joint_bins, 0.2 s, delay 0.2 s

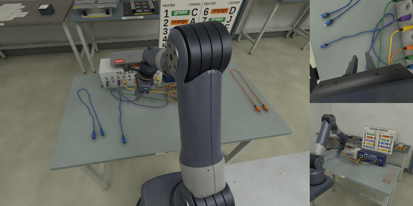R joints -9 37 82 24 62 -97, 524 165 97, -2 35 -94, 100 6 0, 25. Torso joints 447. Base. Head -9 50. Camera 17 161 648, 63 -11 -77, -15 -99 1

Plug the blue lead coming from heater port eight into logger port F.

119 127 129 121 141 90 59 128 128 128 128 128 128
